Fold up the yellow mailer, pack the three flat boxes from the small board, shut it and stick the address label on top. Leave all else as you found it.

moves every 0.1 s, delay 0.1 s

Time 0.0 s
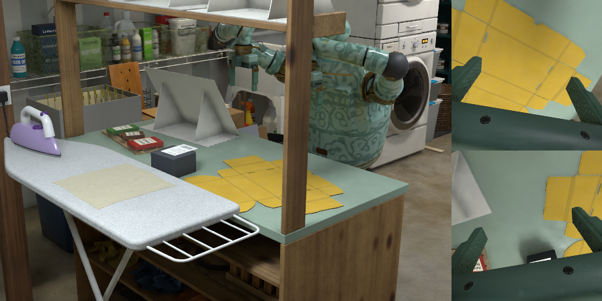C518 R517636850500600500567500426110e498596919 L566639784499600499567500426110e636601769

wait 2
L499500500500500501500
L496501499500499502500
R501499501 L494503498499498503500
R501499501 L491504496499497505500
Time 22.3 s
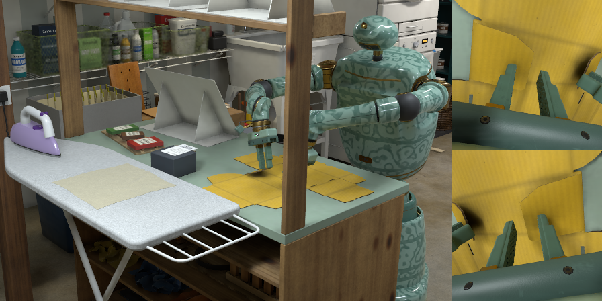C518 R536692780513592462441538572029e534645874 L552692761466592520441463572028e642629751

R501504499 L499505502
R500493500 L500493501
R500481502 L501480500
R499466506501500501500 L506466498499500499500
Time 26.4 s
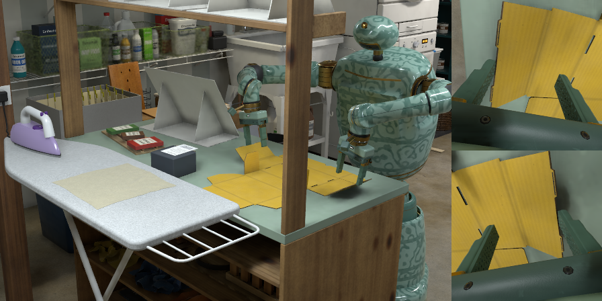C518 R529687830512598485438519576078e527636911 L600687744488598514438481577078e677619740

R492507513499500498482 L512507485501501501489
R491519514 L512519485
R494528510 L509529490
R500521501498500499500 L501521498502500501500
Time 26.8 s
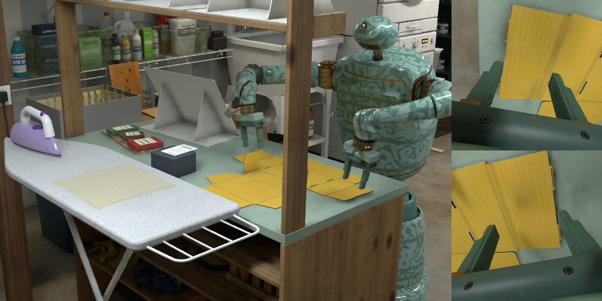C518 R526691834513598485439520577076e528638915 L603691739488598515439480577060e681622739

R505506494496500498500 L495505506503500502500
R506493494497500498500 L495492508503500503500
R505486496498500498500 L497486506
R506482493498500499500 L496482508
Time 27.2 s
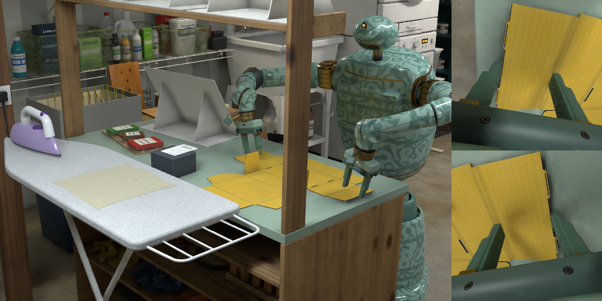C518 R526696834515597482440524576061e528641916 L603695739485597519439476576061e681625738

R507480491 L493480510
R510476487 L490477514
R514475483 L487475517
R517474479 L484474521e490486504
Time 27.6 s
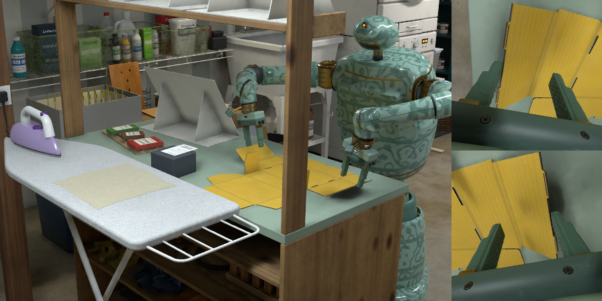C518 R529686831515597481440524576061e527637914 L601686742485597518439477576061e680621739

R518472476 L482473524e487485505
R520474474 L481474526e483486506
R520478475 L481479525e483489506
R512487485 L488487516501500501500e490493504
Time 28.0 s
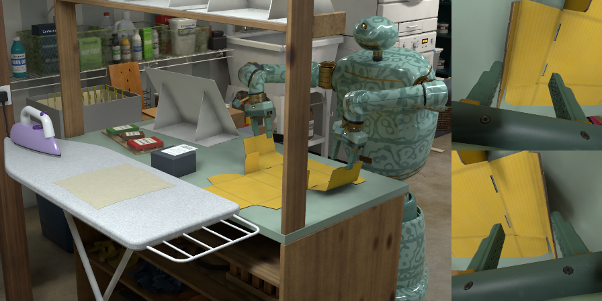C518 R536675821516597481440525576060e527633904 L593675752485597519439476576060e674614741

R503498497 L498498504
R491510513 L510509488
R481521526 L520521475
R479529528 L522530473
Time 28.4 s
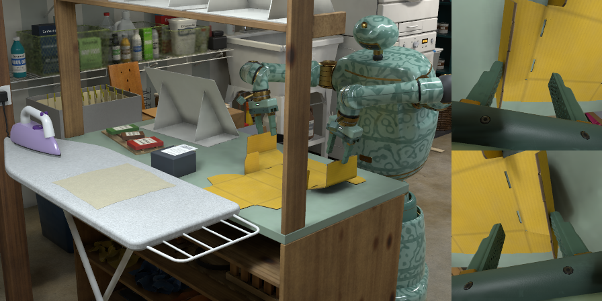C518 R537674820516597481440525576060e527632903 L592674753484597519440475576060e673614741

R481532525500500500503 L521532475500500500503
R484523524501500501500 L520523478498500499500
R489507523503500502500 L519508483497500498500
R505485524504500503500 L524485500496500497500
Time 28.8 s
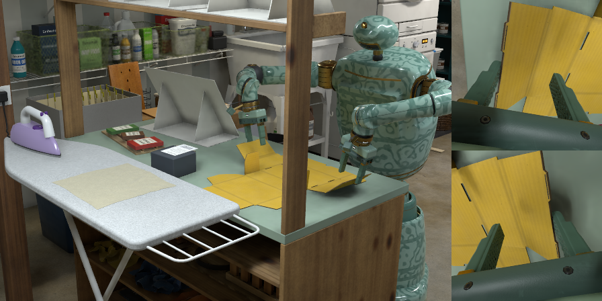C518 R529686831516597481439525576063e527638914 L601686742485597519440476576063e681620739

R524469523504500503505 L529469518496500497505
R541471517504500504500 L527472536496500496500
R551484509505500503504 L520485548496500496504
R553500499505500502500 L511500553496500496500e496489503
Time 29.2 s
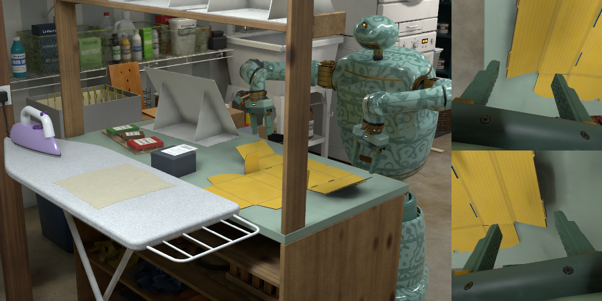C518 R537677840510598486438517577068e528633920 L612677749489599513439483577068e690615740

R551512492504500503500 L504511551497501496500
R538520487504500503500 L496520540497501496500
R522524484504500502504 L490524526497500497504
R512521486503500501500 L489521516498500498500
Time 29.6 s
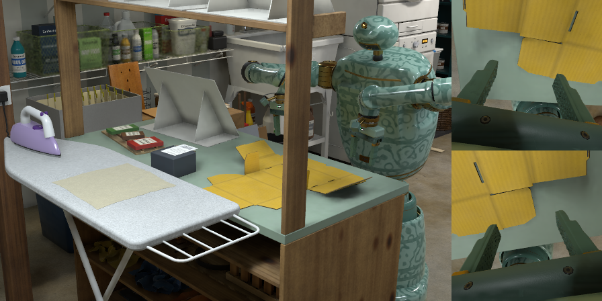C518 R558681838505600493438509578072e527634909 L614681769494600507438491578072e684612741

R507514491502500501500 L492514510498500498500
R504506496 L497507506
R502502499
hold
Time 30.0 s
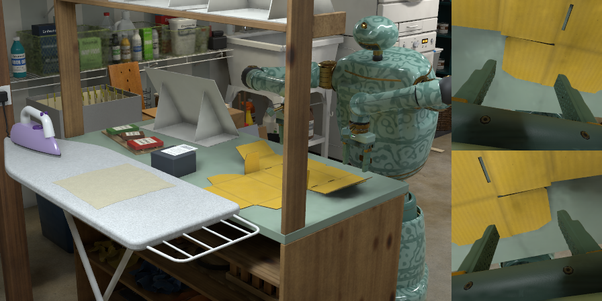C518 R561688833504600496438505578076e527637901 L610688774498600503438496578076e674614741

L500499500
R500501500 L500501500
R499512501500499501500 L500512498500499501500
R498523501 L500522496
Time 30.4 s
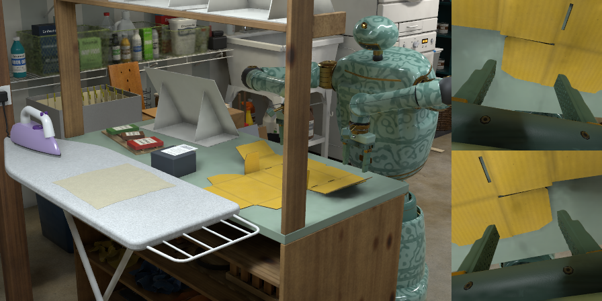C518 R561689833504600496438505578076e527637901 L610689774497600504438496578076e675614741

R498522500 L500522497
R500516500 L500516499
R502509499 L499509502
R503505498 L498505504
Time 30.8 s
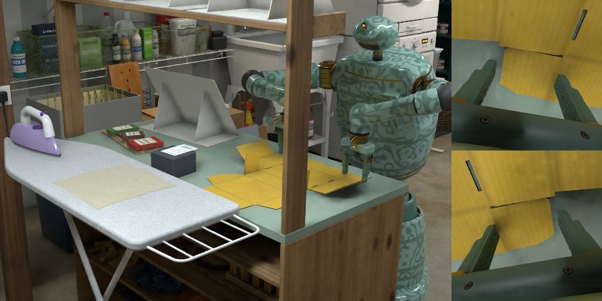C518 R561698833503600497437505578076e527641901 L610698772497600504437495578076e673619740

R503502497 L498502504
R503500497 L498499504
R503498497 L498497503
R502496498 L499495502501500501500
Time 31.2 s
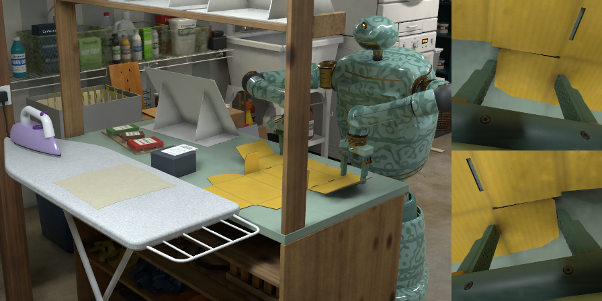C518 R562699832503600497437504578077e528642899 L609699774497600503437495578077e671620740

R502492498498499499500 L499492502
R503488497497499498500 L498489503502500502500
R504485496495500496500 L497486505505500504500
R505483495493500495500 L496483506507501506500
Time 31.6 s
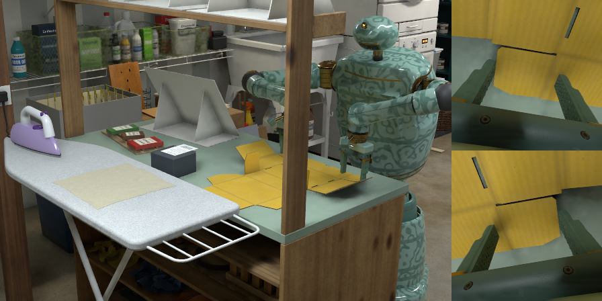C518 R562696832504600496437506577078e527641899 L609696774496600504437494577078e673619740

R506483494492500494500 L495483506508501507500
R506485494492500494500 L495485507508500506500
R504492495494500495500 L496492505505500504500
L498498504
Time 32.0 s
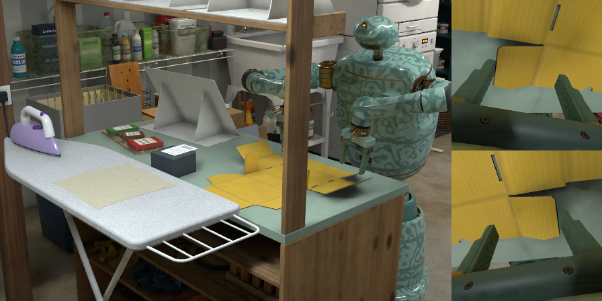C518 R563689830510599487438517577078e527641904 L608689776488598514438482576078e679619739

hold
hold
hold
L501499500501500501500
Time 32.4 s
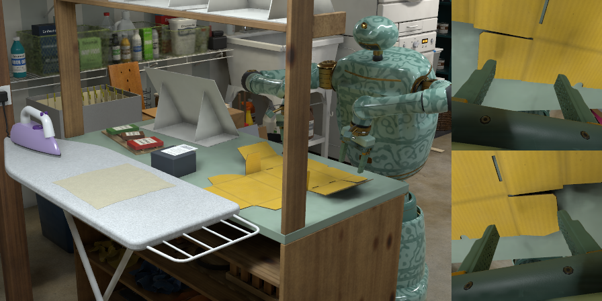C518 R564689829513598484439520576076e527642904 L607688776487598515439480576076e679619739

R501499501
hold
hold
R496501508500500500494 L507502488500501500494e509499500
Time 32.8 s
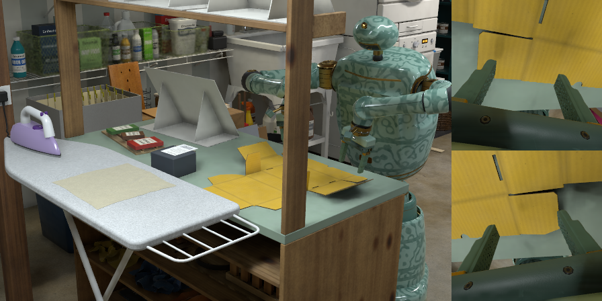C518 R564688829513598484439521576076e527642905 L607688776486598516439479576076e680620739

R492505514500501500484 L514507477500501500484e519502499
R493516513 L514516480500501500500
R495525509501500501516 L508524489499501499516
R501522499507500506500 L499522501493500495500
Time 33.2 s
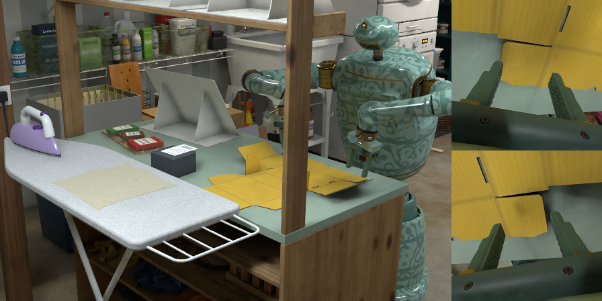C518 R561692834513598484439521577060e527643910 L611692769487598517440479577060e686621739

R508514490512500510500 L492514511487500491500
R509505489509500507500 L492505510490500493500
R506501493 L495501507
R503498497 L497498505
